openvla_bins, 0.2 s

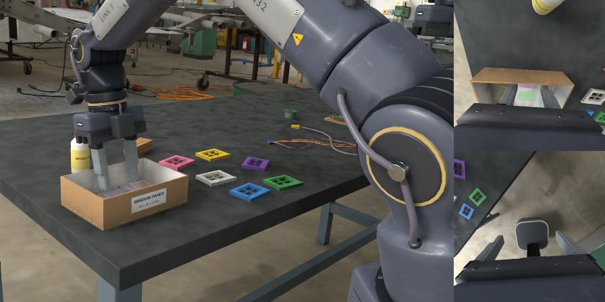R 359 -117 779, -7 95 29, 100 5 8, 110. L -187 47 800, 9 97 23, 67 -23 71, 48. Camera 328, 8 -95 -29

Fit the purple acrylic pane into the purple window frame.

128 128 128 128 128 128 255 127 133 129 128 128 128 111
